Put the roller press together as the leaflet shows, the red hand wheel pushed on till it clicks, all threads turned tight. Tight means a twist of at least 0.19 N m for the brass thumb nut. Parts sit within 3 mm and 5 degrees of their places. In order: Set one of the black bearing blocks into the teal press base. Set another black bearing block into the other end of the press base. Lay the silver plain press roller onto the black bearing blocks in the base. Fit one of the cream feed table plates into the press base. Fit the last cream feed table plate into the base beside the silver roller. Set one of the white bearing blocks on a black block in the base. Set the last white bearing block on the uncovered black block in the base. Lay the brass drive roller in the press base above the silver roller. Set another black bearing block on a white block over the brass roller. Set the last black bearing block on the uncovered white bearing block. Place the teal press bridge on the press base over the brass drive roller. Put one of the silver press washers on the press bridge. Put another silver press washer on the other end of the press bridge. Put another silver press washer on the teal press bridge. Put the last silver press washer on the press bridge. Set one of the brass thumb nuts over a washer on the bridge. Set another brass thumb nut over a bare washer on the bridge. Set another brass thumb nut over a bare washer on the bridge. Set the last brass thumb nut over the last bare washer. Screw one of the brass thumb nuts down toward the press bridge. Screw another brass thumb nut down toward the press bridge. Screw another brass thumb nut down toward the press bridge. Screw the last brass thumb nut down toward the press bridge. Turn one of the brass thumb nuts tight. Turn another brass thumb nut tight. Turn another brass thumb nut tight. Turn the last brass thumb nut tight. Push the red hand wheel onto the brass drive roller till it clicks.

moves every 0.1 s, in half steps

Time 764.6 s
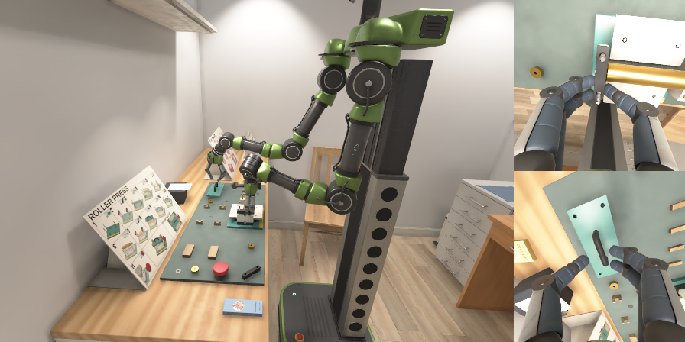C522 R447641571500600500596500472030t500476645i512523646m488523647e549591556 L497641485498600494504506600009t500513644i512487646m488487646e577599442

hold
hold
hold
hold
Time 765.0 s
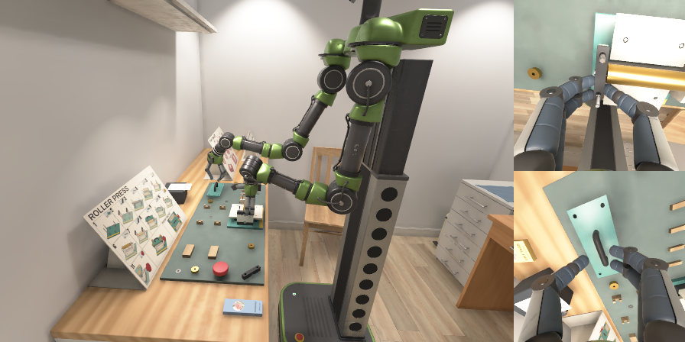C522 R447641571500600500596500472030t500476645i512523646m488523647e549591556 L497642485498600494504506600009t500513644i512487646m488487646e578599442

Lt500494498i500506498m500506498
L502496498t500499500i500501500m500501500
Lt500501500i500499500m500499500
L502492498t500502500i500497500m500497500
L504474500506502510500t500503500i500496500m500496500
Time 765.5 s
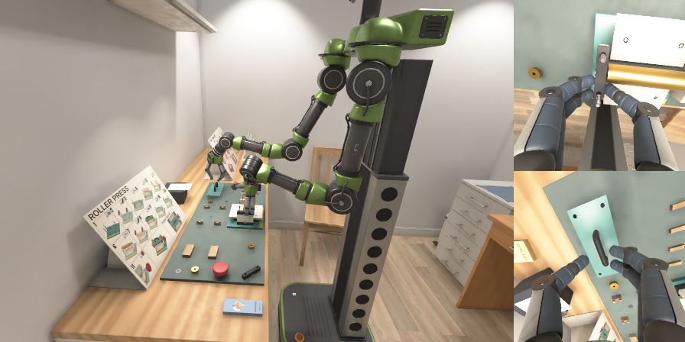C522 R447641571500600500596500472030t500476645i512523646m488523647e549591556 L497642485498600494504506600012t500515645i512486647m488486647e578599442

L504452496511506522500t500499500i500501500m500501500
L508434484515524536500t500506500i500494500m500494500
L509428468513546546500t500515500i500486500m500486500
L511446452506572554500t500524500i500477500m500477500
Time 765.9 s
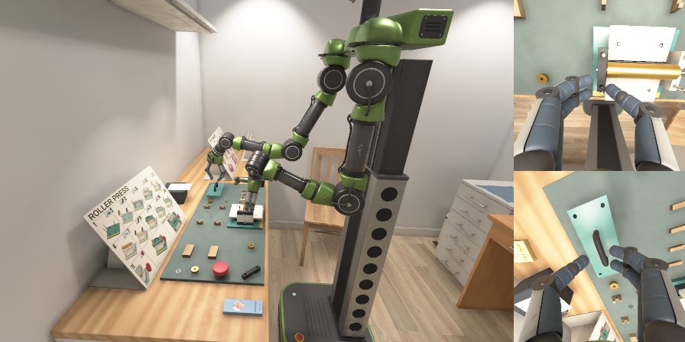C522 R447641571500600500596500472030t500476645i512523646m488523647e549591556 L497635484486599500510501599018t500518645i512482647m488482646e584599440

L508470440494590558500t500528500i500473500m500472500
L508496432478602557500t500524500i500476500m500476500
L508510430464608553500
L508520428449610548500
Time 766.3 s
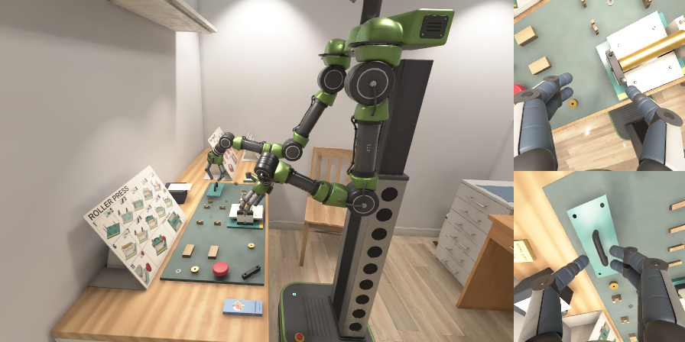C522 R447641571500600500596500472030t500476645i512523646m488523647e549591556 L497631473457590510558519579081t500550645i512452647m488452647e594598439

L508524428441608544500
L508526426431604538500
L508526426425602534500
L508526426419600524500
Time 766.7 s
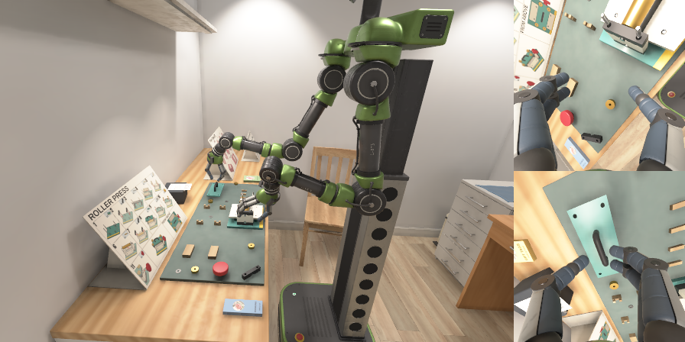C522 R447641571500600500596500472030t500476645i512523646m488523647e549591556 L497634461443581511581553525086t500552645i512449647m488449647e599597438

L506526426414598515500
L504526426414598501500
L502526426414598489500
L500524426417600478500
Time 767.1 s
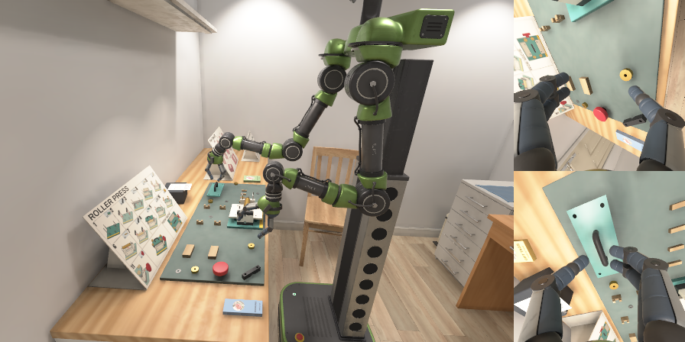C522 R447641571500600500596500472030t500476645i512523646m488523647e549591556 L498639450443582505573553458086t500552645i512449647m488449647e600597437

L500524426421602470500
L500524426429606466500
L500524424435610464500
L500524424443614462500
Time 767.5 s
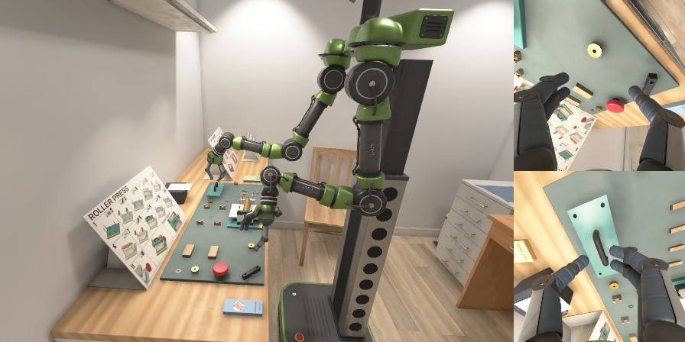C522 R447641571500600500596500472030t500476645i512523646m488523647e549591556 L498643438459591500540517410086t500552645i512449647m488449647e598597438

L500524422451616459500
L500524422459618459500
L500524422469620461500
L500524422481620461500
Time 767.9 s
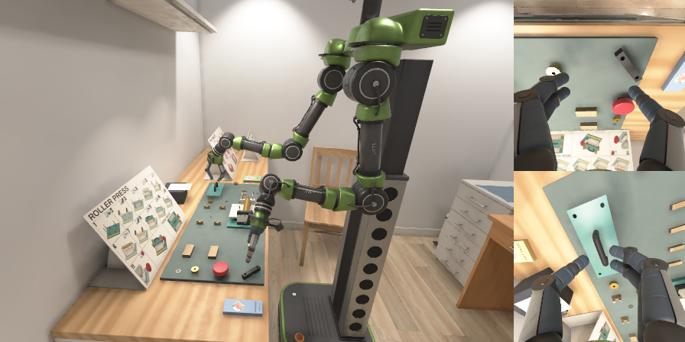C522 R447641571500600500596500472030t500476645i512523646m488523647e549591556 L499647427480598498479494402086t500552645i512449647m488449647e600597440

L498522426489616462500
L496516436495598470500
L497512450497576482500
L499506468498548492500
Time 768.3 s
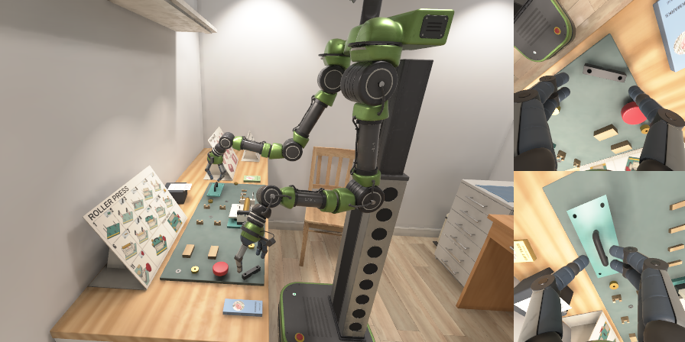C522 R447641571500600500596500472030t500476645i512523646m488523647e549591556 L499651417499600501430500429086t500552645i512449647m488449647e597598444

hold
hold
R502498500
hold
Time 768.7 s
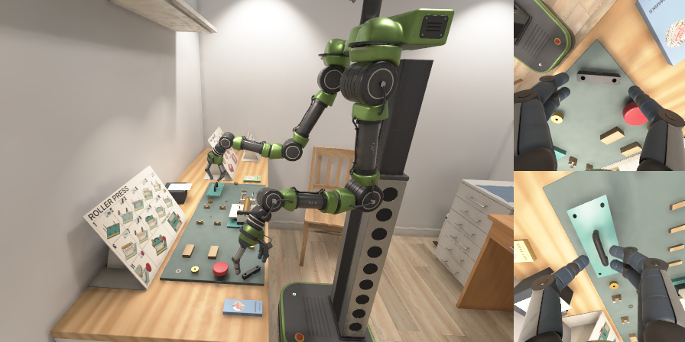C522 R447641571500600500596500472030t500476645i512523646m488523647e549591556 L499651415500600500422500437086t500552645i512449647m488449647e597598445

hold
hold
hold
L504516496
L508530494502498500500
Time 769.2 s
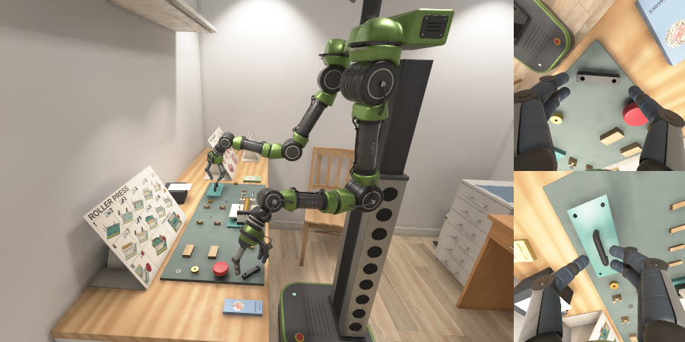C522 R447641571500600500596500472030t500476645i512523646m488523647e549591556 L499652414500600500422500437086t500552645i512449647m488449647e597598445

L508540494
L506540496
L504528498
Lt500495500i500504500m500504500
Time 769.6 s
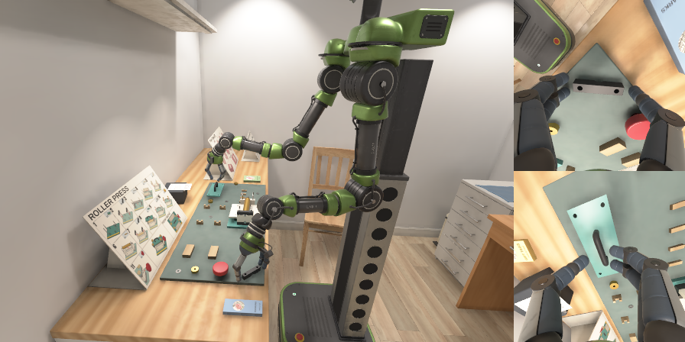C522 R447641571500600500596500472030t500476645i512523646m488523647e549591556 L499658414500600501423500436086t500552645i512449647m488449647e597598445

L502506500t500489500i500511500m500511500
L502504500t500496500i500502500m500503500
Lt500491500i500507500m500506500
Lt500487498i500512499m500510499
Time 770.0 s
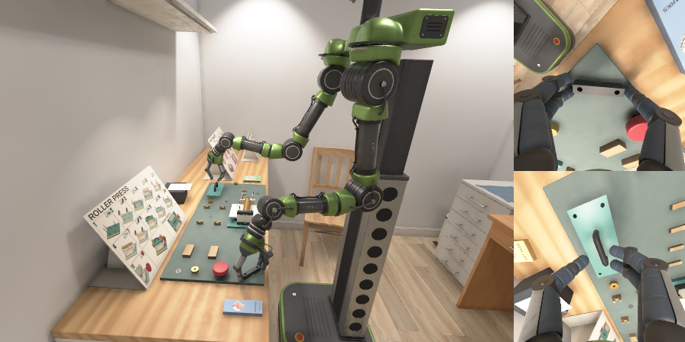C522 R447641571500600500596500472030t500476645i512523646m488523647e549591556 L499658414500600501423501436072t500544645i512453647m488456647e597598445

Lt500485498i500513499m500511499
L500498502t500487498i500514499m500512499
L500482516498504500500t500488499i500515499
L499462538498508500500t500492500i500513500m500502501
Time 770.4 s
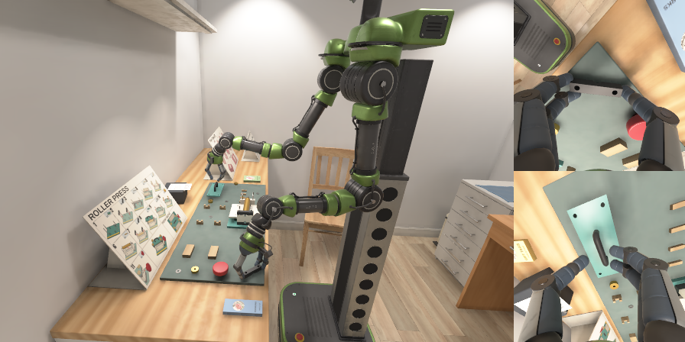C522 R447641571500600500596500472030t500476645i512523646m488523647e549591556 L499657415500600500422500437060t500538645i512455646m488466646e597598445

L498448572500514500500t500495500i500511500m500497501
L495444602500520500500t500497500i500510500m500495501
L496444624500524500500t500498500i500509500m500495500
L494446634500526500500t500499500i500508500m500494500
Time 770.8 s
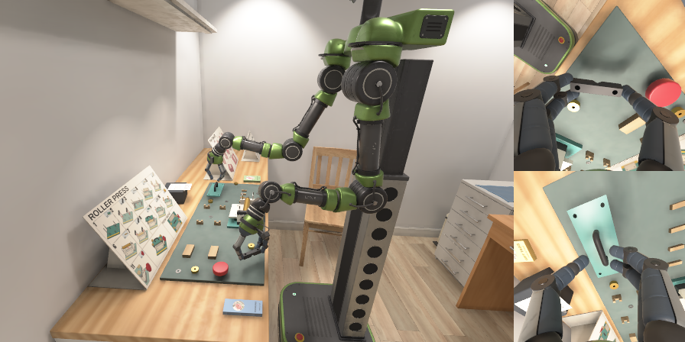C522 R447641571500600500596500472030t500476645i512523646m488523647e549591556 L498649430500600499416500445063t500539645i512455647m488463647e599597442

L494446638502526500500i500507500m500496500
L492446638502528500500m500498500
L492446638502528500500t500494500i500510500m500502500
L494446638502528500500t500491499i500512499m500505499
